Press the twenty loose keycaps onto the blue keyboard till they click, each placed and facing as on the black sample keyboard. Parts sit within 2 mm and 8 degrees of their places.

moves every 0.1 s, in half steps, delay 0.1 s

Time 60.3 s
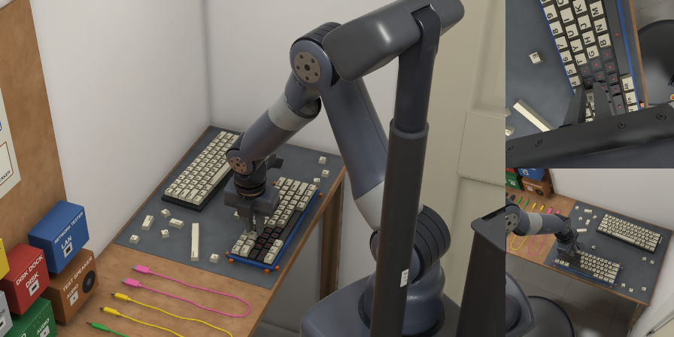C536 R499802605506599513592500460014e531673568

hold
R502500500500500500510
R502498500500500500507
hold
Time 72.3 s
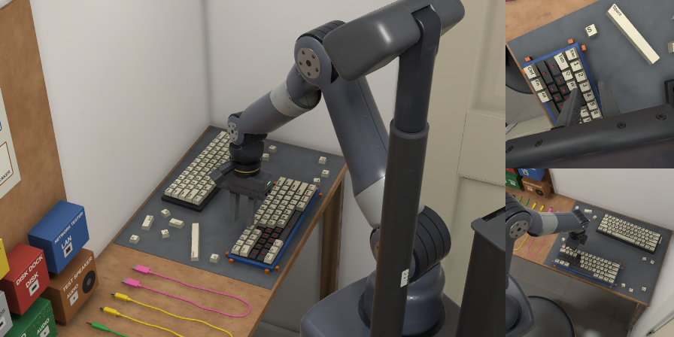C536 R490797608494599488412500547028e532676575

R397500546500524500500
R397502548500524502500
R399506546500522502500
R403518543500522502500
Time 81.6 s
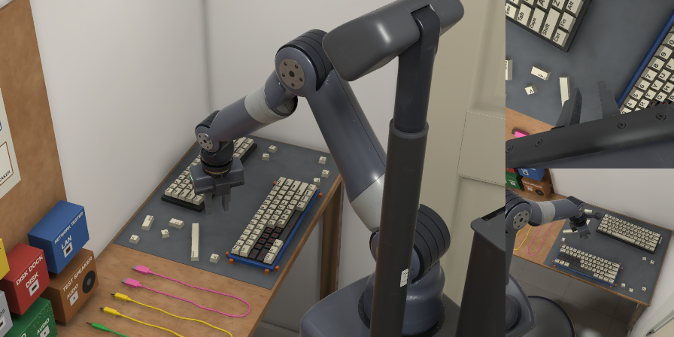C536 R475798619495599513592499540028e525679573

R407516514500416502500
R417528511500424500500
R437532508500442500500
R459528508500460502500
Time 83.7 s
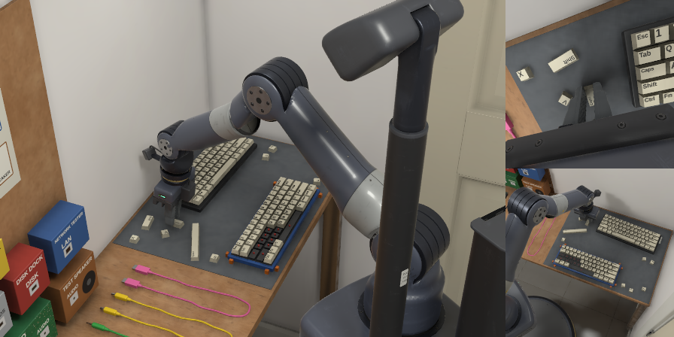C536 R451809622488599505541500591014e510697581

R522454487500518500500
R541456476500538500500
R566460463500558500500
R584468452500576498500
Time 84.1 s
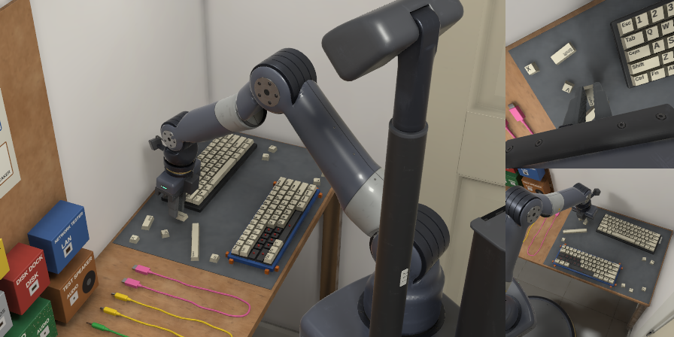C536 R456800620488599507554500584014e515689577

R594478445500586498500
R593490443500586500500
R595496443500586500500
R595498443498588500500
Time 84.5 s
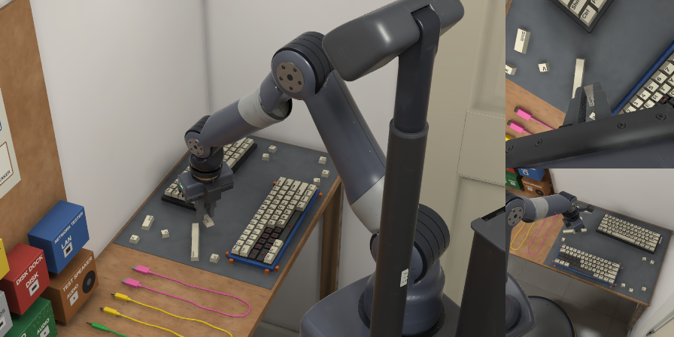C536 R474796609495599513592500540014e524677568

R591500443498586500500
R586504446500578500500
R567512457500560500500
R543520472500540498500
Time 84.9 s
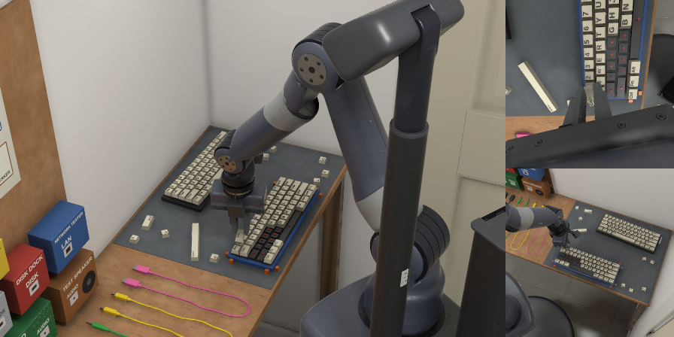C536 R494796597503599514598500478014e533670561

R522520487498522498500
R508514497
R502506500
hold
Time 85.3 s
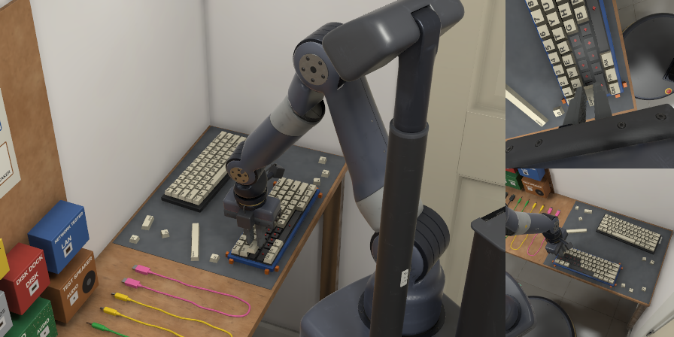C536 R500800593506599512592499460014e532670562

hold
hold
R500508502
R501514504500498502500
R502514502
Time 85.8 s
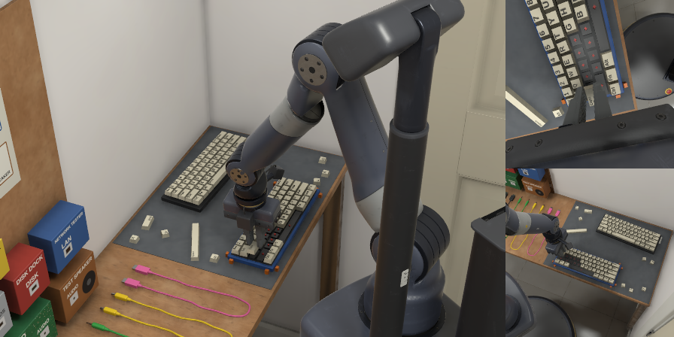C536 R500801593506599512592499460014e531671562

R502508500
hold
R500500500500500500510
R502500500500500500507
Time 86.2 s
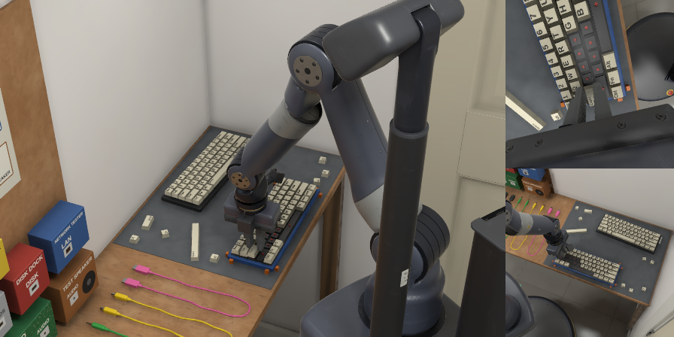C536 R500803594505599512592500461014e530672563

hold
hold
hold
hold
R502492500
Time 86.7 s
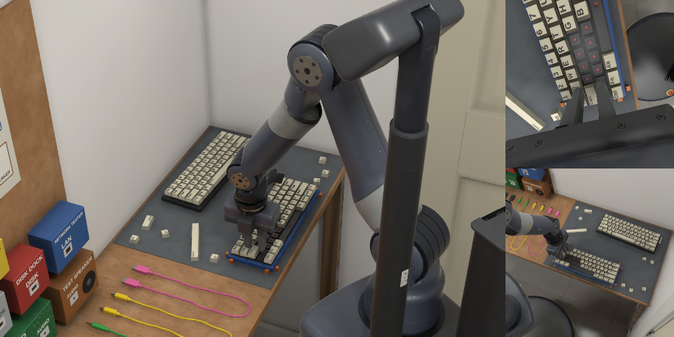C536 R500803594505599512592500461021e530672563

R502488498
R502490498
R500494500
hold
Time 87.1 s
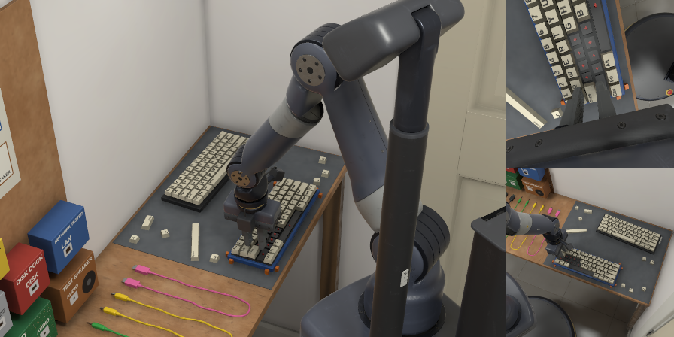C536 R500802593505599512592500461021e531671562

R502498500
R502500500500500500479
R502500500
hold
R502498500
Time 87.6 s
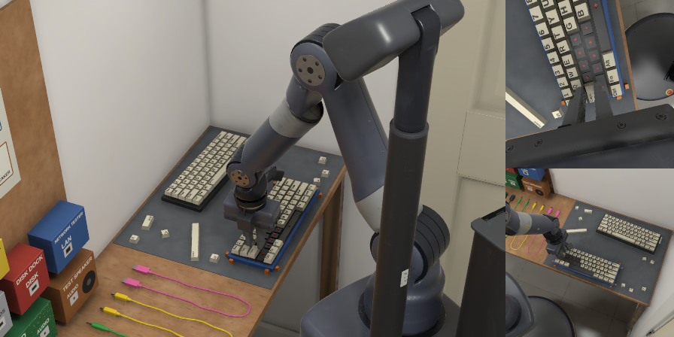C536 R500802593506599512592500461011e531671562

hold
hold
R502500500
R502506500
R502514500
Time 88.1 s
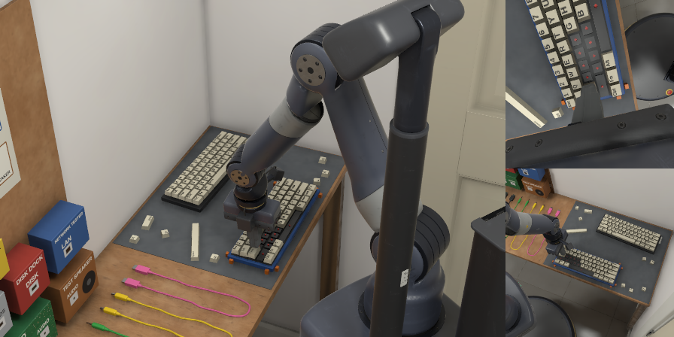C536 R500802593506599512592500461000e531671562

R502522500
R502524500
R502526500
hold
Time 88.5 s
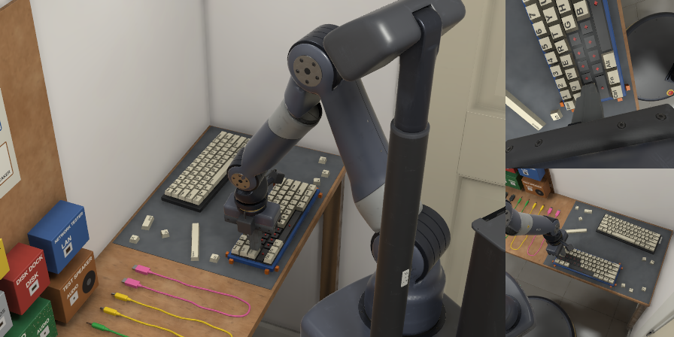C536 R500804593505599512592500461000e530672563

hold
R502502500500500498528
R504482503500498498500
R513466522500486500500
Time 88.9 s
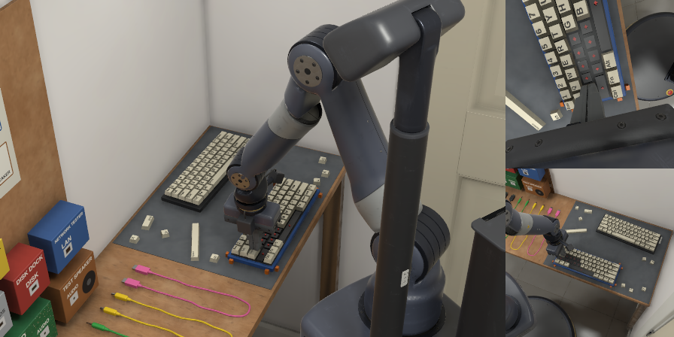C536 R500803593506599512592499461005e530672563

R524458547500472500500
R540474573500456500500
R551490594502444500500
R556498605502438500500
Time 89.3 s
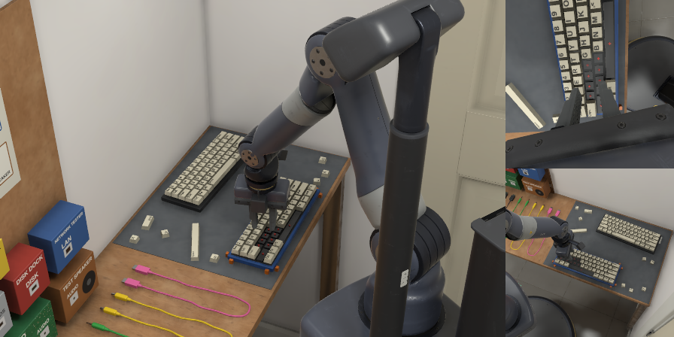C536 R506797605502599513599499486028e537669564

R554500604500436500500
R556500602500436500500
R556500602502434500500
R556498600502436500500
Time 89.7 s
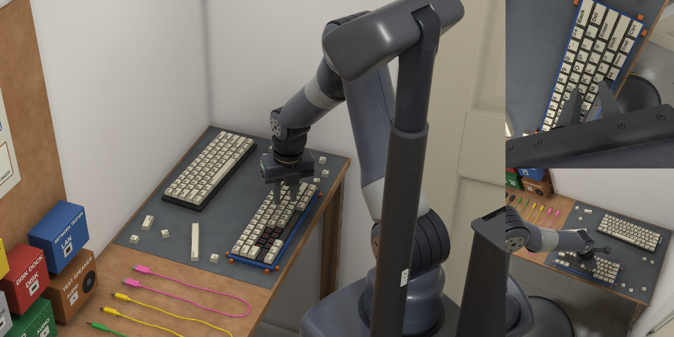C536 R517797628496599512595500532028e545671576

R556500602502436500500
R556504600502436500500
R556510600502434500500
R555518594502438500500
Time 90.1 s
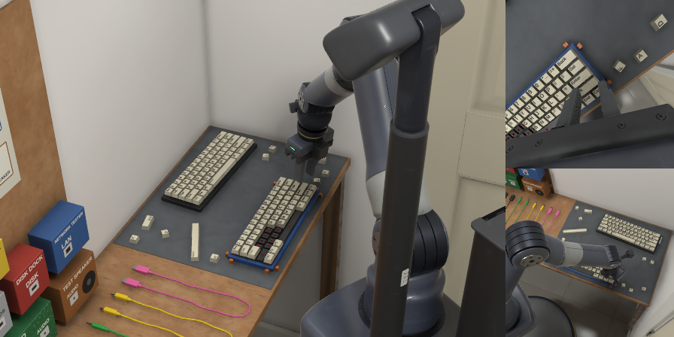C536 R529797650490599509569501572028e552677588

R552526588502442500500
R541532567502454500500
R528532545500470500500
R513524520500484500500
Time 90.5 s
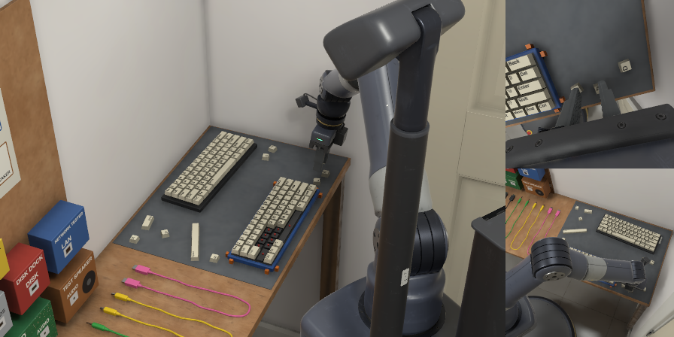C536 R538803667487599504537501593028e557688602

R503514506
R500504498
hold
hold
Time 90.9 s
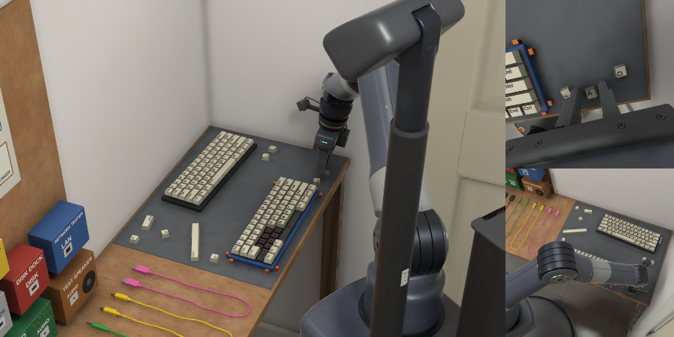C536 R539806669486599503533501595028e558692605

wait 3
R500498498
hold
hold
R500510498
R500518498502500500484
R500514498
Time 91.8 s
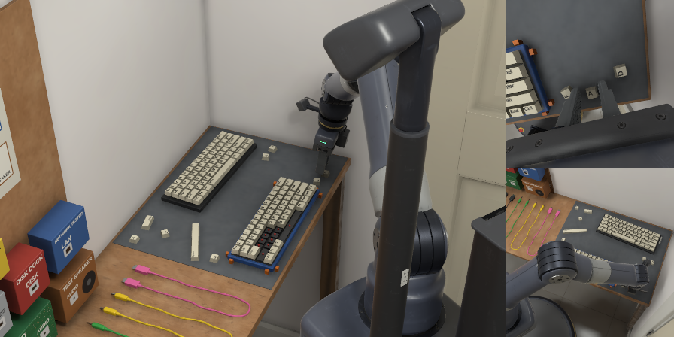C536 R539807669487599504533501594028e558692605

hold
hold
R500498498500500500496
hold
hold
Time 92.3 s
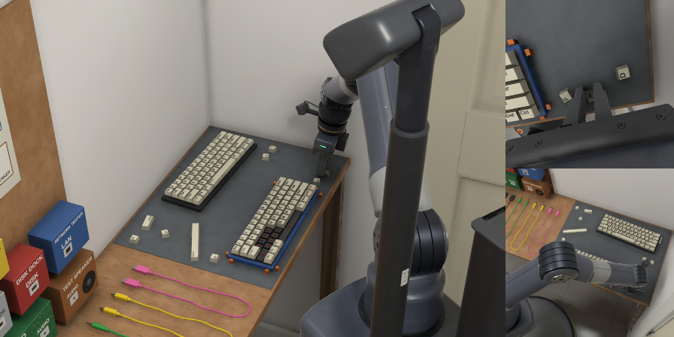C536 R539809668487599504533500594014e558693606

hold
R502482500
R499464496
R487456476500502500500
R471456449
